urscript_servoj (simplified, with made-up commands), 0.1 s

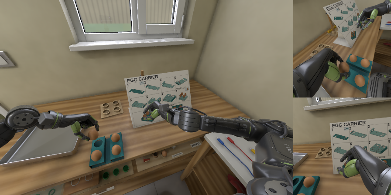R joints 53 63 -60 141 25 -59 110, 440 -114 143, 31 65 -70, 95 -25 19, 9, tips 15 29 124, 15 64 125, 6 43 74, -10 41 66, -21 39 60. L joints 64 59 -59 112 98 -62 13, 424 140 115, -28 -32 -90, -75 66 0, 23, tips 15 -20 125, 15 -71 126, 7 -45 62, -10 -42 56, -22 -42 51. Torso joints 336. Base. Camera 105 -24 519, 76 -22 -61, -28 -96 0
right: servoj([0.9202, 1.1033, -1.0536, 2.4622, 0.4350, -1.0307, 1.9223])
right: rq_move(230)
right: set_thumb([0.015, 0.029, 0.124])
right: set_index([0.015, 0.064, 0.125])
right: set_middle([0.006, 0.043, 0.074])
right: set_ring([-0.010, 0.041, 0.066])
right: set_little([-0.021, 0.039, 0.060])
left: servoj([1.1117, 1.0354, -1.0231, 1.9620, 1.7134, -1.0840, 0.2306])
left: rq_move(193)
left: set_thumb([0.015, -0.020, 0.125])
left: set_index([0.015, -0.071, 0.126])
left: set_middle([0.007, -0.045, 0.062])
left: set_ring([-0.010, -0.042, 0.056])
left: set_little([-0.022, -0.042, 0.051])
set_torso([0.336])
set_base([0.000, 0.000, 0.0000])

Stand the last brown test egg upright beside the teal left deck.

right: set_thumb([0.014, 0.029, 0.125])
right: set_middle([0.006, 0.043, 0.075])
right: set_ring([-0.010, 0.041, 0.067])
left: servoj([1.0749, 1.0451, -1.0306, 1.9760, 1.6839, -1.0425, 0.2149])
left: rq_move(233)
left: set_thumb([0.015, -0.032, 0.122])
left: set_index([0.017, -0.058, 0.123])
left: set_middle([0.007, -0.044, 0.063])
set_base([0.000, 0.000, 0.0001])
